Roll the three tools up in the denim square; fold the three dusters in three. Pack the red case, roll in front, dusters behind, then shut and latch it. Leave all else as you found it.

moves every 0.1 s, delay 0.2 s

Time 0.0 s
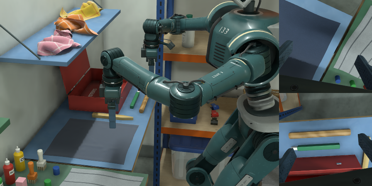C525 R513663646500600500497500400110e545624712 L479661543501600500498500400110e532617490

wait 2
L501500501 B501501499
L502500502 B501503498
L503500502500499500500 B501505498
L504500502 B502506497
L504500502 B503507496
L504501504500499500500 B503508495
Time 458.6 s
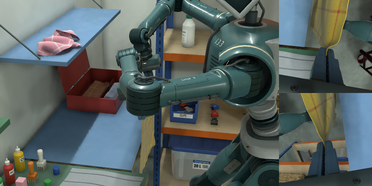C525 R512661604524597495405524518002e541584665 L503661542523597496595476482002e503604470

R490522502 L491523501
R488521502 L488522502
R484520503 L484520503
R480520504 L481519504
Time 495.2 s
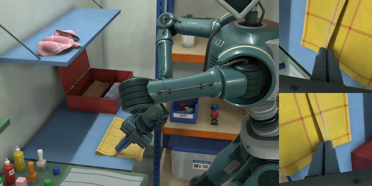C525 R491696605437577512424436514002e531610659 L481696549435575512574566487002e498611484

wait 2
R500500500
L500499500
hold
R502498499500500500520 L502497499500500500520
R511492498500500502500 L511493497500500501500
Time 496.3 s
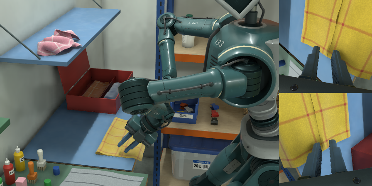C525 R497693604435575512426434513020e532610660 L486693548435575512574566486026e498610483

R515498502500501498513 L516497492500500499511e501500497
R515502501 L516502493
R515507500500500499514 L515508494500500499513
R514512499 L513512495500500498500
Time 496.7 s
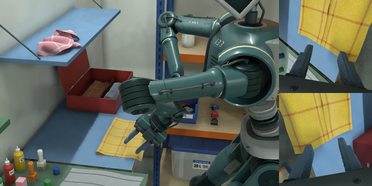C525 R505691605436575512426434514051e533609661 L495691544435575512574566486051e499610481

R510514499500500499508 L511515496499500498506e500510505
R505517499e497509494 L505517498e496502516
R501520500499500499505e491501487 L501518499500500500504e494492528
R498518500e487494482 L498515500e494487529
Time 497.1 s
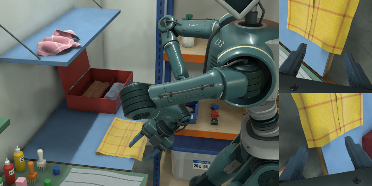C525 R510695604436576512425435514067e533613660 L500695542437577512575564486066e499614482

R496513501500500500500e488493483 L496512500e497491521
R492507502e497498495 L492507501e499498505
R487502502e505503507 L488502502e501502491
R486499503e507503510 L487500503e502504486
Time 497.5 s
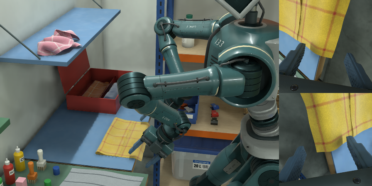C525 R509703604437577512425436514072e528613654 L500702542437577512575564486070e497610493

R488498503500500500491e506502508 L488499502500500500492e502503490
R493497501e505502507 L494498501e501501492
R498495500500500500483e505502506 L498496500500500500489e501502493
R501493500 L501493500e502502491
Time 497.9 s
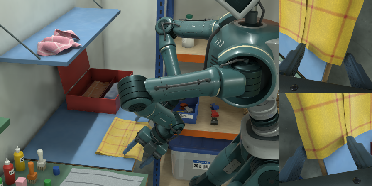C525 R504703606437577512425436514072e530613657 L494703543437577512575564486065e497611489

R502490500500500500491 L502490500500500500492e502501490
R504486499 L503487500e501495495
R503484500 L503486500
R503491500 L502491500
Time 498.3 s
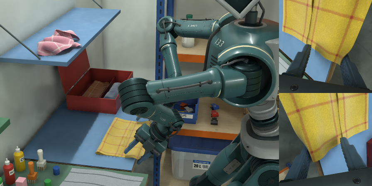C525 R504700605437577512424436514047e532613659 L494700543437577512576564486046e498612485

hold
hold
hold
hold
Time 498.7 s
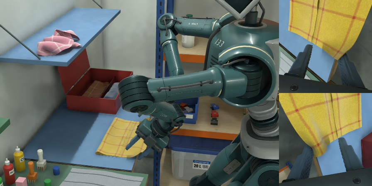C525 R505696605437577512425436514046e532610660 L495696543437577512575564486046e498609484

R503500499500500500497
R505500499
R506500499500500500497
R507500499500500500497
R507500499
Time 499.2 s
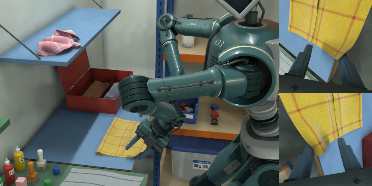C525 R506696605437577512425436514043e532611660 L495696543437577512575564486046e498609484

R506500499
hold
R501500500
hold
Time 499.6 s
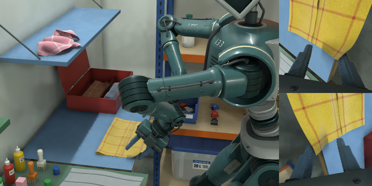C525 R509696605437577512425436514040e532612660 L495696543437577512575564486046e498609484

hold
R501500500500500500488 L502500499500500500485
R502499500500500500476 L504500499500500500470
R503499500 L505500499
R502499500 L504500500
L502500500
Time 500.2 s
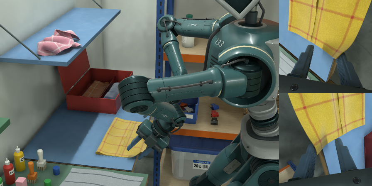C525 R509695605437577512425436514029e532612660 L496696543437577512575564486037e498610484

R501500500
hold
hold
hold
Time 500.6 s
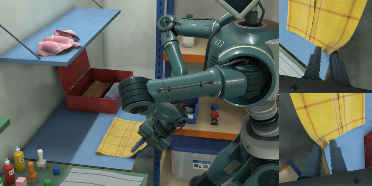C525 R510695605437577512425436514016e532612660 L497696543437577512575564486016e498610485

R499500500500500500484 L500500500500500500484
hold
hold
hold
hold
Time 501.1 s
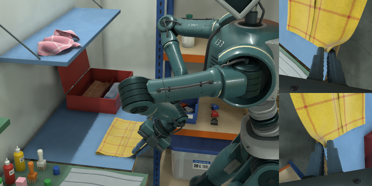C525 R510695605437577512425436514003e532612660 L497696543437577512575564486003e498610485

hold
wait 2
R497495501499500494500 L497495500499500494500e503494490
R493490502498500488500e508480512 L495489500498500489500e505488479
R490488501497500486500e511483516 L493487500498500487500e505482481
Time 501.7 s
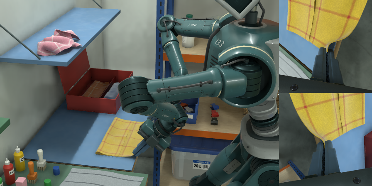C525 R510695605438578512424437514002e532612660 L497696543438578511576563486002e498610485

R490490501497500486500e506493509 L493489501497500486500e505484485
R490491502497500486500e505480505 L492490502497500486500e505490487
R489491503497499485500e503477501 L491492501497500487500
R489492503498500485500e501482499 L489493501498500487500
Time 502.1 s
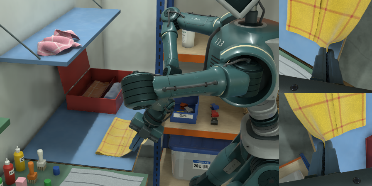C525 R506691605456589509412455516002e536605665 L494690543455589508587546484002e500604477

R488494503497500486500e500487498 L488493503497500486500
R487494502497500486500e498491496 L487494503497500485500
R487495503498500486500 L487495502497500485500
R486495503498500486500 L486495502497500486500
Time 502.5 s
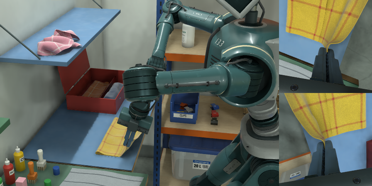C525 R499687607479598504404478518002e536596664 L488687544477597504596523482002e501598476

R486495503497500486500 L485495503497500486500
R487497503497500486500 L485497503497500485500
R487499502497500486500 L486499502497500485500
R487501502497500486500 L486501502497500486500
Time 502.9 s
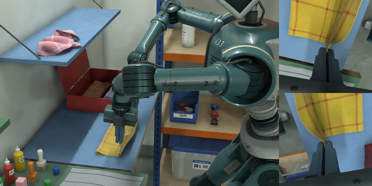C525 R494685608497600501402497518002e535596663 L482685545496600500598504482002e500597478

R487503503498500487500 L487503503497500487500
R487506503498500487500 L487506502497500487500
R487509503498500487500 L487509502498500487500
R486512503498500487500 L487512502497500487500
